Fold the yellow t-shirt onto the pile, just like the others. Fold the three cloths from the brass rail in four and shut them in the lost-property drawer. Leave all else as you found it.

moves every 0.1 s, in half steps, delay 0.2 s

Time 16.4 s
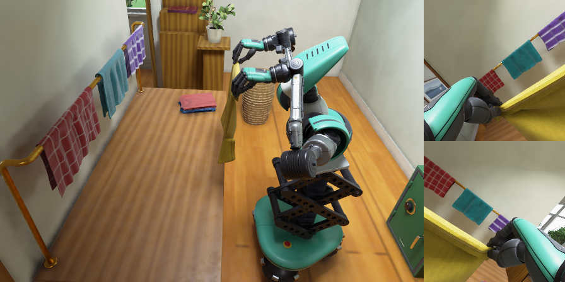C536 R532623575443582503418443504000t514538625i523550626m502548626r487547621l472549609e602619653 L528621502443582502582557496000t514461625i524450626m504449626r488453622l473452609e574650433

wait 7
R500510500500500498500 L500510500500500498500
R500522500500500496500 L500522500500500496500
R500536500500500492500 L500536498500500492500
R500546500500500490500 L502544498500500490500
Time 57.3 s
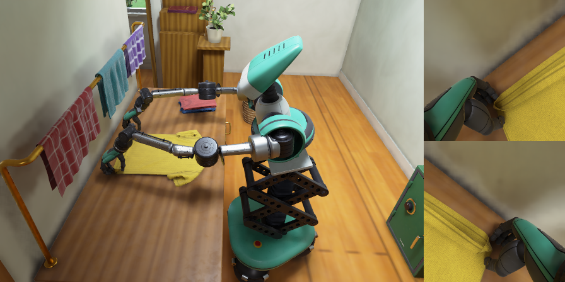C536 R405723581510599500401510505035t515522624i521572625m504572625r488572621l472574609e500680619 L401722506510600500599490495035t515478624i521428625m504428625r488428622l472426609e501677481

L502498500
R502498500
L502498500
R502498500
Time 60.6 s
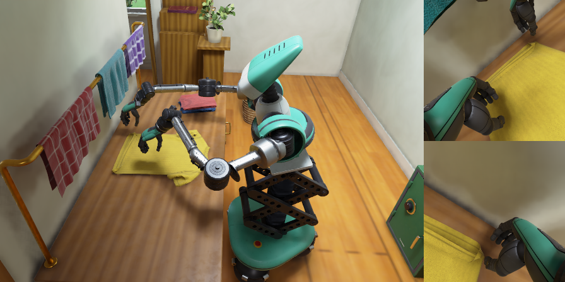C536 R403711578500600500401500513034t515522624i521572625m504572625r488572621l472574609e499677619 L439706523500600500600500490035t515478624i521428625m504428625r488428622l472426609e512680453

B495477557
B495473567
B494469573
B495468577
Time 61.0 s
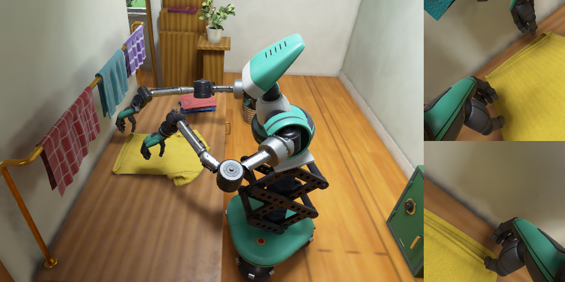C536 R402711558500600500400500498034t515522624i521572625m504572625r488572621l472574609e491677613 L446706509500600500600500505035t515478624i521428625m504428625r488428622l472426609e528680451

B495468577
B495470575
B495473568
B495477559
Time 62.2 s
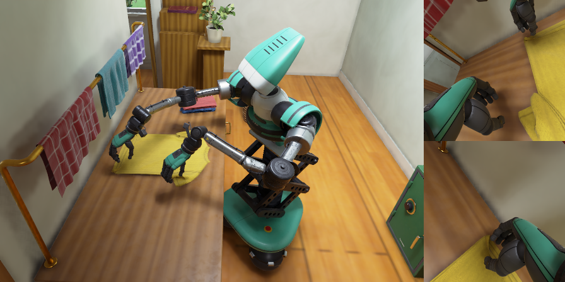C536 R410711510500600500407500462034t515522624i521572625m504572625r488572621l472574609e474677593 L469706480500600500592500540035t515478624i521428625m504428625r488428622l472426609e567680455

hold
hold
R498504498500502500500 L502506506
R496508496500506500500 L506514512500498500500
R496516494500510500500 L508522518
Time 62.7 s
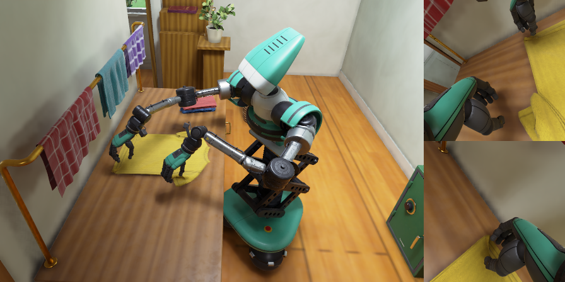C536 R410711510500600500407500462034t515522624i521572625m504572625r488572621l472574609e474677593 L469706481500600500592500540035t515478624i521428625m504428625r488428622l472426609e567680455

R494520492500514500500 L508528522500496500500
R492524490500516500500 L510534528500496500500
R490524490500516502500 L512536530500496500500
R492524490500516502500 L512534528500496500500
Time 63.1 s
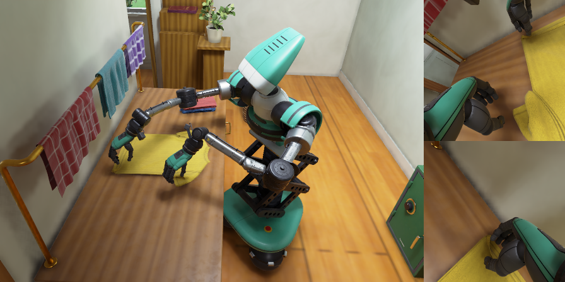C536 R409715509501600500405501470034t515522624i521572625m504572625r488572621l472574609e475677589 L470711484500600500591500542035t515478624i521428625m504428625r488428622l472426609e567683456

R492522492500514502500 L510532526
R494518494500512500500 L508526522502498500500
R496514496500508500500 L506520516
R498516498 L504520508500498500500
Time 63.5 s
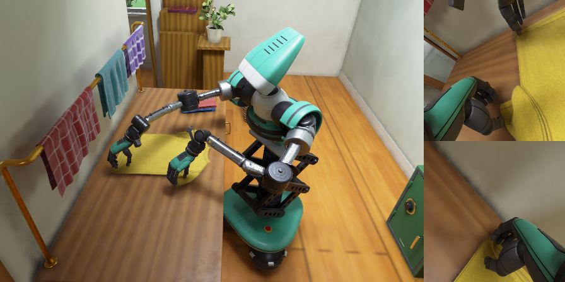C536 R407719507500600500402500480034t515522624i521572625m504572625r488572621l472574609e477678584 L473718490500600500590500544035t515478624i521428625m504428625r488428622l472426609e567687457

R500520498500502500500 L502520504
R500520500 L500520500
R500518500 L500518500
R500514500 L502516500
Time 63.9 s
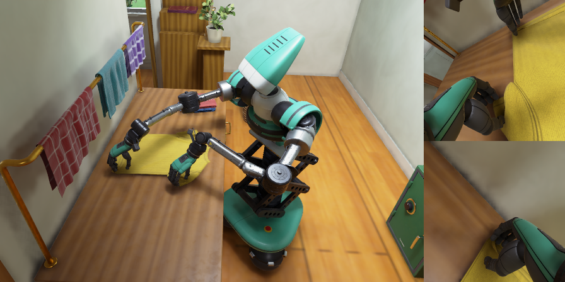C536 R407723507500600500401500483034t515522624i521572625m504572625r488572621l472574609e478679582 L473722491500600500589500545035t515478624i521428625m504428625r488428622l472426609e567689457

R500512500 L502512500
hold
hold
R500502500
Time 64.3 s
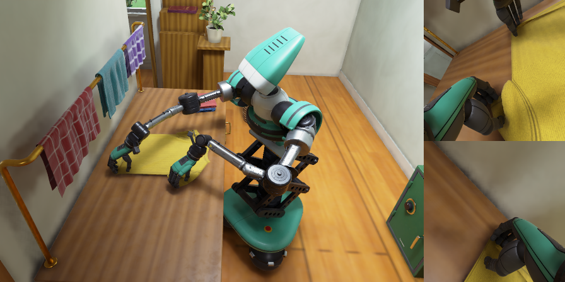C536 R407726507500600500401500483034t515522624i521572625m504572625r488572621l472574609e478680582 L473724491499600500589501545035t515478624i521428625m504428625r488428622l472426609e568690457

hold
Rm500499500 Li499500501m500501501
R500504500
R500506500
Lm501500500
hold
Rt500499500
hold
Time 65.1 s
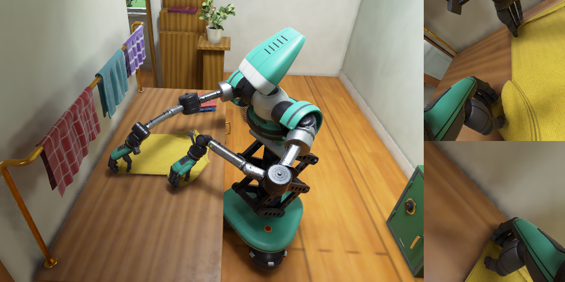C536 R407726507500600500401500483034t515523624i521572625m504571625r488572621l472574609e478681582 L473724491499600500589501545034t515478624i521429626m505429625r488428622l472426609e568690457

Rt500502500i500497500m500498500r500498500l500497500 Lt500497500i500504500m500503500r500503500l500503500
Rt500504500i500495500m500495500r500496500l500494500 Lt500495500i500507500m499505500r500505500l500505500
R502506502i500495500r500496500 L504510500t500495500m499505500r500505500l500505500
R504504502t500504500i500495500m500496500r500496500l500495500 L506510502t500495500i500507500m500505500r500505500l500505500
R504504502t500504500i500495500m500496501r500496500l500495500 Lt500495500i500507500m500505500r500505500l500505500
R504504500i500495500m500496501r500496500l500495500 L504510502t500495500i500508499m500505500r500505500l500505500
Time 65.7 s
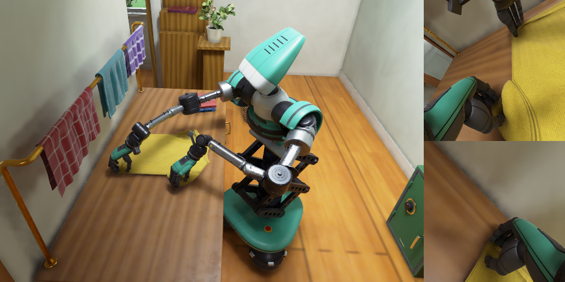C536 R407726507500600500401500483026t515525624i521567625m504567625r488568621l472568609e478681583 L473724491498600500589502545025t515474624i521434626m504434625r488433622l472431609e568690457

R504506500t500504500i500495500m500496500r500496500l500495500 L506510502t500495500i500508499m500505500r500505500l501506500
R506506500t500504500i500495500m500495500r500496500l500495500 L506510502t500495500i500507499m500505500r500505500l501506500e502496498
R506506500t500504500i500494500m500496500r500496500l501495500 L506508502t500495500i500505500m500505500r500505500l500505500
R504506500t500504500i500494500m500496501r500496500l501495500 L504508502t500495500i500505500m500505500r500505500l500505500
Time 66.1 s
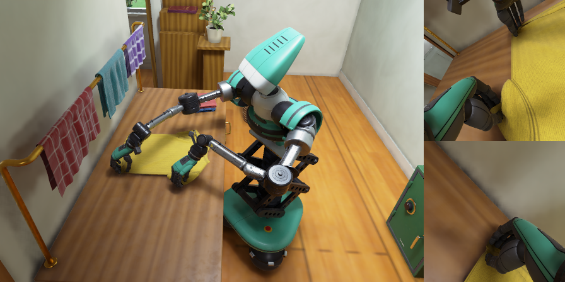C536 R408726507500600500401500483017t515529624i521561626m504562625r488563621l472562609e478681584 L474724492499600500589501545012t515468625i521442625m504440625r488439622l472438609e568689457

R504506500t500504500i500494499m500496500r500496500l500495500 L504510502t500494500i500505500m500505500r500505500l500505500
R506506502t500505500i500494499m500496500r500496500l500495500 L504510502t500494500i500506500m500505500r500506500l500505500
Rt500505500i500495500m500495500r500496500l500495500 L506510502t500493499i500501499m500505500r500506500l500505500
Rt500505500i500496500r500496500l500495500 L504510502t500491499i500500499m500506500r500506500l500506500
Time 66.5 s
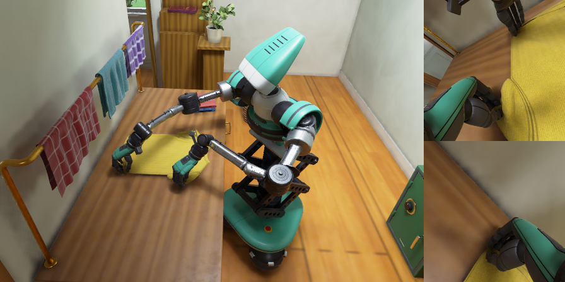C536 R409726507500600500401500483007t515533624i521554625m504557625r488558621l472555609e477682585 L475724492499600500589501545003t515464625i521446626m504446626r488445622l472445609e569689457

R502506500t499506499i500494498m500495500r500496500l500496500 Lt500493499i500502499m500502499
Rt499508499i500495498m500495500r500495500 Lt501484495i500511496m500504498r500503499
Rt499503499i500498499m500494500r500495500 Lt503472488i499517493m501507496
Ri499499500m500494500r500495500 Lt504465483i498521491m501510495
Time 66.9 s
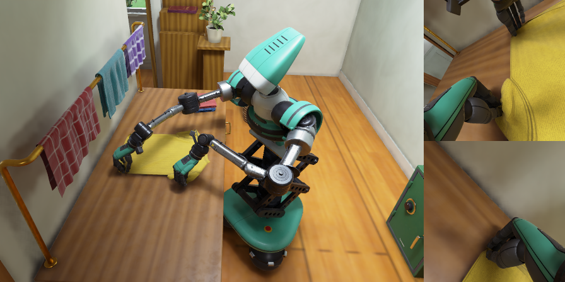C536 R409726507500600500401500483002t516535625i522551626m504553626r488553621l472549609e477682585 L475724492499600500589501545000t515462626i521447626m504449626r488452622l472451609e569689457

Rt500515495i498492497m501497498
Rt502527490i498486494m501496496
R500504498t503535485i498482492m501494495 L502506500
R500498500 L502498500
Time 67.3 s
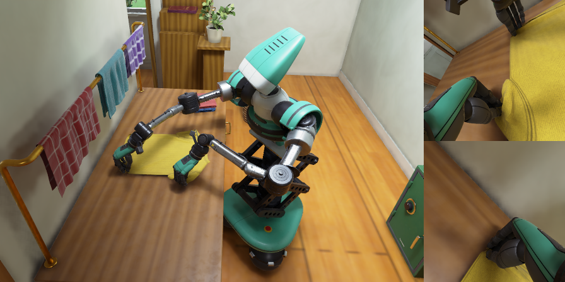C536 R410726507500600500401500483000t516536625i521551626m504549625r488547622l472549609e477682586 L475724493499600500589501545000t513461625i521449626m503450625r488453621l472451609e569689457

R498492500t503532485 L500486500500502498500
R498482502 L500474504
R500476504t502532485m500493497 L500464510500504500500
R502476506 L500460514500506500500
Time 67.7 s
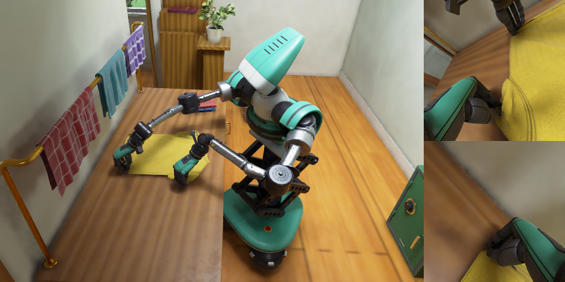C536 R409725507500600500401500483000t517539625i523552626m504549624r488547621l472549609e477681586 L475723493500600500590500545000t513461625i521449626m503450625r488453621l472451609e568688457

R502478508500502500500i496480491 L500460518500510500500
R500480512 L500462522500512500500
R500482514500504500500i496479491 L500464528500514500500
R500484516500504500500 L500466532500514500500
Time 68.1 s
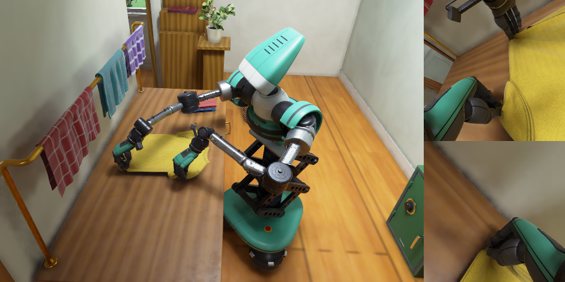C536 R410720509500600500401500484000t517540625i523553626m503547624r488547621l472549609e476680588 L476715496500600500592500540000t513461625i521449626m503450625r488453621l472451609e566685457

R500486516 L501470536500514500500e486482504
R500488518500504500500 L501474536500516500500
R500490518e494492518 L501478536500516500500
R500492518500504500500 L501480536502516500500
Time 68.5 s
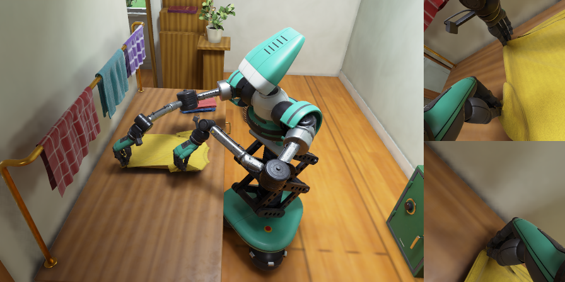C536 R409717512500600500401500486000t516539625i522552626m503547624r488547621l472549609e475679591 L476708502500600500595500531000t513461625i521449626m503450625r488453621l472451609e563682458

R500492518500504500500 L501482540502516500500
R500494520500504500500 L501484542500516500500
R500492522500504500500 L501486542500516500500
R500494522 L501488540500516500500
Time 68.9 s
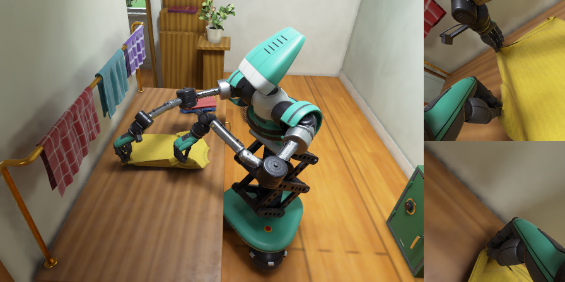C536 R410716515500600500401500489000t516539625i522552626m503547624r488547621l472549609e474678594 L476705510500600500598500520000t513461625i521449626m503450625r488453621l472451609e560681460

R500496518500502500500 L501494536500514500500
R500498514500502498500 L500496530500512500500
R500500510 L500498520502508500500
R500500506500502500500
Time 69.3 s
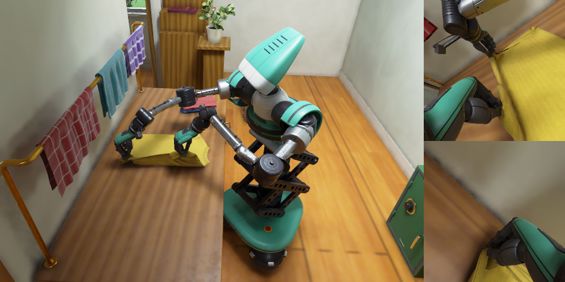C536 R410715519500600500400500491000t516539625i522552626m503547624r488547621l472549609e473679598 L476703518500600500600500509000t513461625i521449626m503450625r488453621l472451609e557681462

hold
L502500500
hold
hold
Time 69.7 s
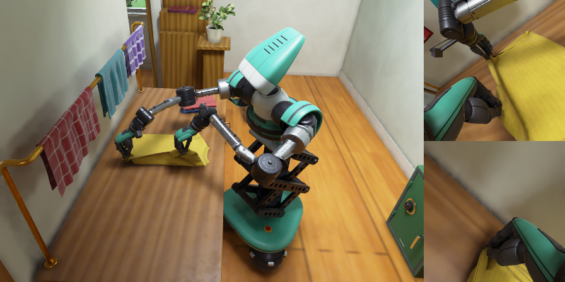C536 R410715521500600500400500492000t516539625i522552626m503547624r488547621l472549609e473679598 L476702520500600501600500507000t513461625i521449626m503450625r488453621l472451609e557681462

R502500502 L500502508498502500500
R502500506 L500504516498506500500
R500502512500502500500 L500508524500510500500
R498504516500504500500 L502510530500512500500
R500506516500504500500 L502514534500514500500
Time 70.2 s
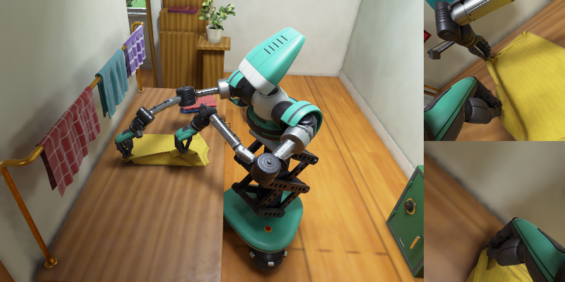C536 R410715522500600500400500492000t516539625i522552626m503547624r488547621l472549609e473679600 L476703522500600500600500503000t513461625i521449626m503450625r488453621l472451609e556681463

R500504518500504500500 L501514536500516500500
R500506518500504500500 L501516536502516500500
R500506516500504500500 L501516536500516500500
R500508516500504500500 L502520534500516500500
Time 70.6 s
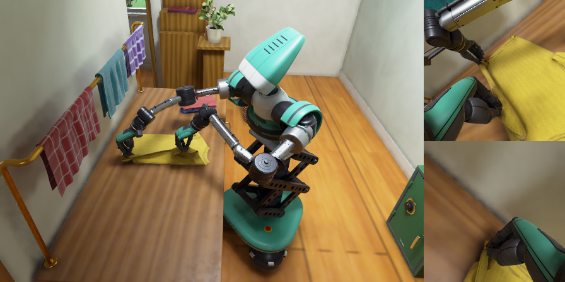C536 R410716525500600500400500495000t516539625i522552626m503547624r488547621l472549609e473680603 L476706529500600500600500493000t514461625i521449626m503450625r488453621l472451609e554683465

R500508516500504500500 L502520534500514500500
R500510514500504500500 L500522532502512500500
R500508514500504500500 L500522532500510502500e492506508
R500510514500504500500 L500524530500510500500
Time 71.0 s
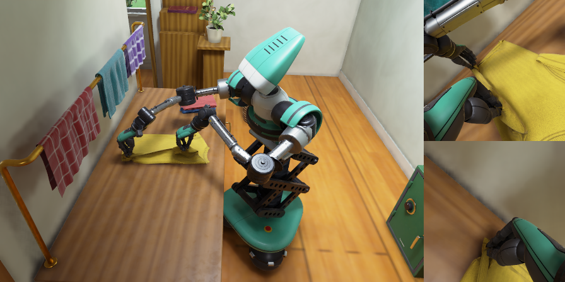C536 R410718528500600500400500498000t516539625i522552626m503547624r488547621l472549609e473681605 L476711536500600500598500483000t514461625i521449626m503450625r488453621l472451609e552685468

R500512512500504500500 L502524530500510500500
R500512510500504500500 L502524528500510500500
R500510510 L502524526500508500500
R500508508500502500500 L500520520502508500500
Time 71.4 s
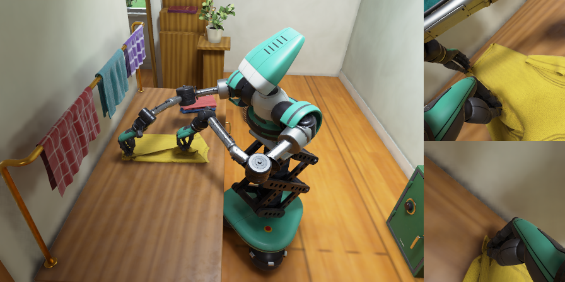C536 R410720531500600500400500501000t516539625i522552626m503547624r488547621l472549609e472683607 L476716542500600500597500476000t514461625i521449626m503450625r488453621l472451609e551687470

R500506506500502500500 L500516514
hold
hold
R500500500
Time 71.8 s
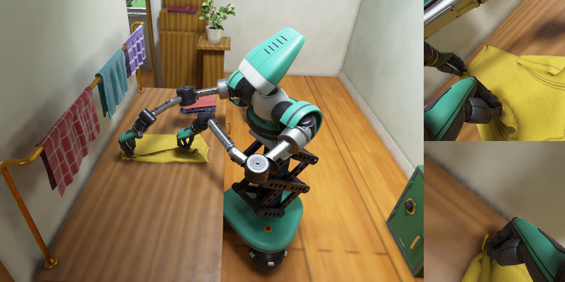C536 R410722532500600500400500502000t516539625i522552626m503547624r488547621l472549609e473683608 L476719545500600500596500473000t514461625i521449626m503450625r488453621l472451609e550689471

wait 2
R500496498496500500500 L502496496496500500500
R500492496492500500500 L502488490492498502500
R500488492486500500500 L502480482488496502500
R502486488480500500500e498498518 L500472476484494504500
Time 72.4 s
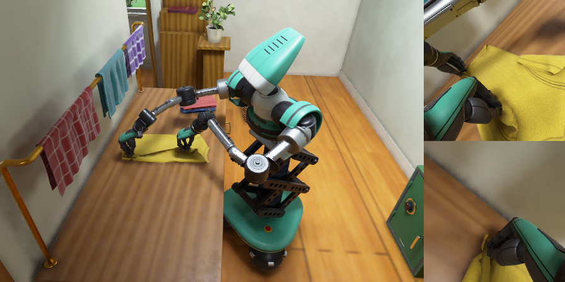C536 R410721531500600497400500502000t516539625i522552626m503547624r488547621l472549609e473684609 L476718544500600498596500473000t514461625i521449626m503450625r488453621l472451609e550688471

R500484486476500500500 L500470472480492504500
R500482486474500500500 L502468470478490504500
R500484486472500500500 L502470468478490504500
R500486486472500500500t503532485 L500472468478490504500
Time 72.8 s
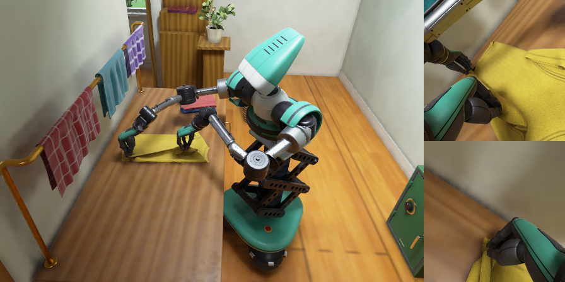C536 R410718528500598482400500502000t516539625i522552626m503547624r488547621l472549609e473684612 L476713538497599485598500479000t514461625i521449626m503450625r488453621l472451609e549683471

R500490486472500500500 L500476470478490504500
R500494486472500500500 L500480472476492502500
R500498486470500500500 L502484472476492502500
R502500486470500500500 L500486472476492502500e494468504
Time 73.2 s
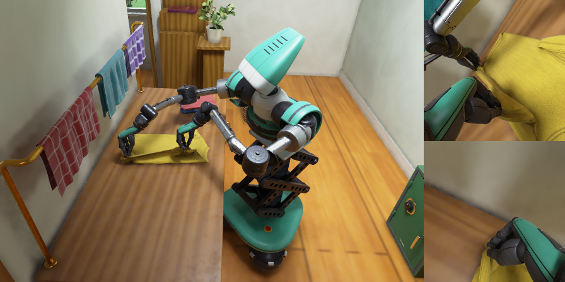C536 R410716524499593463400500502000t516539625i522552626m503547624r488547621l472549609e473687617 L476708531496595470599500485000t514461625i521449626m503450625r488453621l472451609e547677471

R500500488470500500500 L500486472476492502500
R502498486470500500500 L500486474476494500500
R500500488470500500500 L502490476476494500500
R500502488470500500500 L500492476478492502500
